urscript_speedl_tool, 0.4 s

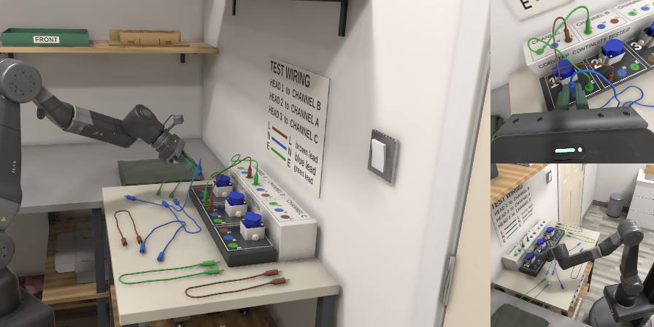R -128 519 1503, 75 66 1, -4 6 -100, 11. Base. Camera 636, 1 31 95, 100 -4 0

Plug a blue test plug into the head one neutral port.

speedl(in_tool([-0.013, 0.001, 0.050, -0.02, 0.03, -0.13]), a=5)
rq_move(255)
set_base([0.000, 0.000, 0.000])
